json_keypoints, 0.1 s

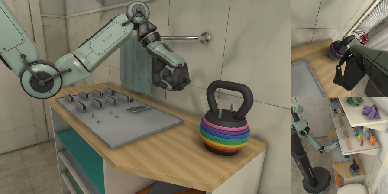R 321 -509 173, 3 5 -100, -31 -95 -5, 7, tips 22 37 129, 24 73 131, 8 53 79, -13 51 70. Base. Camera -331 -515 345, 95 13 -29, 14 -99 1
{"arm": {"points": [317.4, -514.2, 293.1, 324.9, -495.7, 174.0, 316.6, -521.6, 172.6], "thumb": [22.1, 36.8, 129.1], "index": [23.8, 73.1, 130.5], "middle": [8.2, 53.1, 78.5], "ring": [-13.4, 51.2, 69.7]}, "base": [0.0, 0.0, 0.000]}

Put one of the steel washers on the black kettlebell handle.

{"arm": {"points": [277.2, -563.1, 290.5, 286.1, -552.6, 170.9, 278.2, -571.0, 170.3], "thumb": [22.3, 41.0, 127.5], "index": [24.8, 69.6, 129.4], "middle": [8.2, 53.1, 79.0], "ring": [-13.3, 50.8, 70.1]}}
